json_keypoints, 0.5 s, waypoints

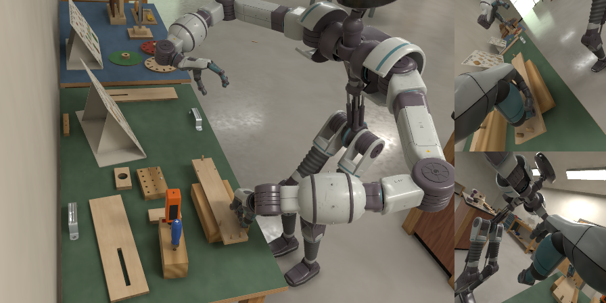R 454 -329 1036, -39 51 -77, -44 63 64, 96, tips 21 0 153, 29 117 155, 6 117 154. L 674 253 880, 13 -10 -99, 21 98 -7, 0, tips 25 -48 133, 28 -68 135, 9 -56 81. Base. Camera 1323 1001 1888, -48 -64 -60, -85 51 13
{"right": {"points": [500.4, -389.5, 1128.1, 479.1, -365.6, 998.7, 428.2, -291.9, 1072.9], "thumb": [21.3, -0.2, 153.0], "index": [29.5, 116.6, 154.8], "middle": [6.0, 116.7, 154.1]}, "left": {"points": [658.7, 264.0, 998.2, 675.8, 262.3, 879.1, 671.6, 242.8, 880.4], "thumb": [24.8, -47.7, 132.8], "index": [27.6, -67.7, 134.9], "middle": [9.0, -55.5, 80.6]}, "base": [0.0, 0.0, 0.000]}

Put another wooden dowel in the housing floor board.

{"right": {"points": [501.1, -389.4, 1127.8, 479.8, -365.7, 998.2, 428.8, -291.7, 1072.8], "thumb": [21.5, -0.6, 153.1], "index": [29.4, 116.9, 154.7]}, "left": {"points": [658.4, 263.5, 989.2, 675.4, 262.1, 870.0, 671.2, 242.6, 871.2], "thumb": [27.8, -69.1, 120.0], "index": [31.5, -47.7, 121.9], "middle": [9.0, -55.5, 79.4]}, "base": [-0.2, 0.0, 0.000]}
